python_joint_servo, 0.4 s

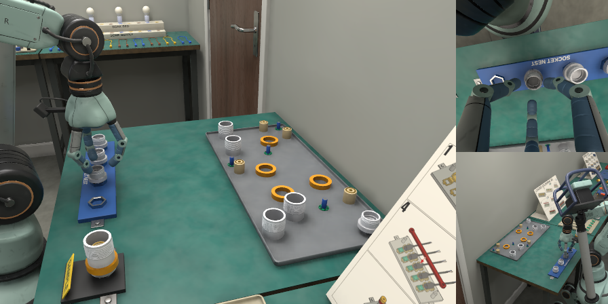R joints -20 -44 142 -4 70 -30, 155 42 66, -2 1 -100, 63 78 0, 43, tips 0 -30 147, 27 15 146, -24 14 146. Torso joints 23. Base. Camera 237 -691 444, 23 86 -46, 97 -26 0
arm.servo_j([-0.353, -0.770, 2.471, -0.072, 1.223, -0.518])
arm.gripper.move(0.043)
arm.move_thumb(0.000, -0.030, 0.147)
arm.move_index(0.027, 0.015, 0.146)
arm.move_middle(-0.024, 0.014, 0.146)
torso.move(0.023)
base.move(0.000, 0.000, 0.000)

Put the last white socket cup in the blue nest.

arm.servo_j([-0.001, -0.605, 2.297, 0.006, 1.220, -0.824])
arm.gripper.move(0.045)
arm.move_thumb(0.000, -0.031, 0.147)
arm.move_index(0.027, 0.016, 0.146)
arm.move_middle(-0.027, 0.016, 0.146)
